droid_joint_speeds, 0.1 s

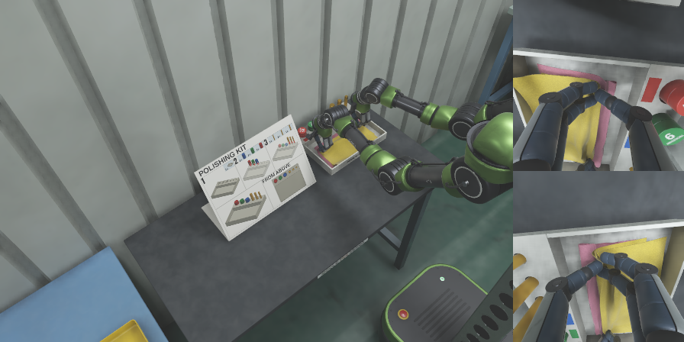R joints -14 36 55 -11 -52 -162, 730 -82 899, -1 0 -100, -100 1 1, 0, tips 0 -3 143, 12 11 145, -12 3 145. L joints -10 35 57 -7 -52 -169, 734 121 900, -1 0 -100, 100 -2 -1, 0, tips 0 3 143, 12 -10 144, -12 -8 146. Torso joints 699. Base. Camera -147 992 2321, 53 -33 -78, -61 -79 -8

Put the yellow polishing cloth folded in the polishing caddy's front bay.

[-0.01, 0.02, -0.05, -0.01, 0.02, 0.01, 1.00, 0.000, 0.000, 0.000, 0.000, 0.000, 0.000, 0.000, 0.000, 0.000, 0.00, -0.01, 0.02, 0.00, -0.01, 0.00, 1.00, 0.000, 0.000, 0.000, 0.000, 0.000, 0.000, 0.000, 0.000, 0.000, 0.000, 0.000, 0.000, 0.00]
